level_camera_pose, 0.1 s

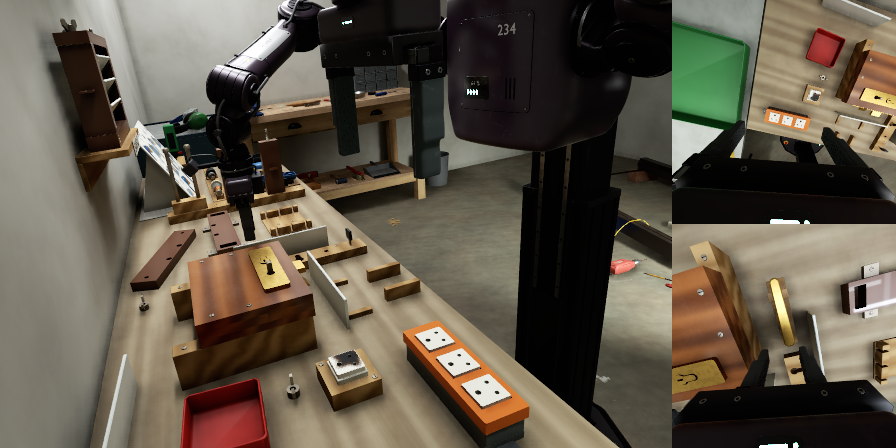R -215 331 846, 1 100 0, -19 0 98, 42. L 32 91 392, 0 100 0, -49 0 87, 110. Base. Camera 445, -4 37 93, 99 11 0
R446583462501600500481500598042 L508523348500600500451500587110 B500500500

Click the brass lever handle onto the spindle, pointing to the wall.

R445588464500600500469500595042
